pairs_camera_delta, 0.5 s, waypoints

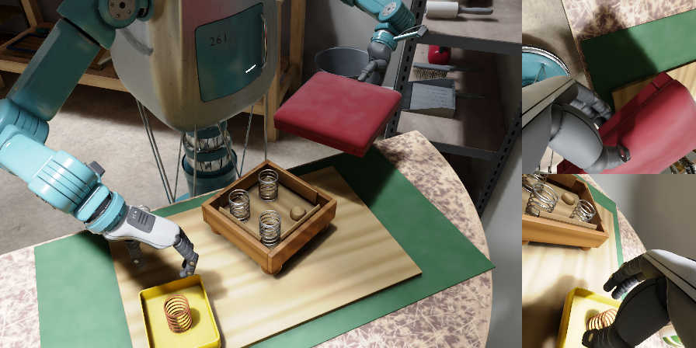R -162 151 752, 1 75 66, 100 4 -6, 57, tips 15 11 124, 21 83 125, 4 83 126. L 232 -198 1047, -59 51 -63, 1 -77 -64, 35, tips 14 -23 124, 20 -73 125, 4 -74 125. Base. Camera 1475, -1 -75 -67

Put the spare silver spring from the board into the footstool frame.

R: position x=-82 y=-102 z=+134 rotation rx=+0.3 ry=-0.1 rz=+0.0 grip=+1 thumb thumb_x=+0 thumb_y=+1 thumb_z=+0 index index_x=+0 index_y=+0 index_z=+0 middle middle_x=+0 middle_y=+0 middle_z=+0 | L: position x=+0 y=+0 z=-1 rotation rx=-0.4 ry=-0.2 rz=+0.2 grip=-15 thumb thumb_x=+4 thumb_y=-38 thumb_z=-16 index index_x=+0 index_y=+25 index_z=-8 middle middle_x=+1 middle_y=+13 middle_z=-4 | base forward=+0 left=+0 turn_left=+0.0
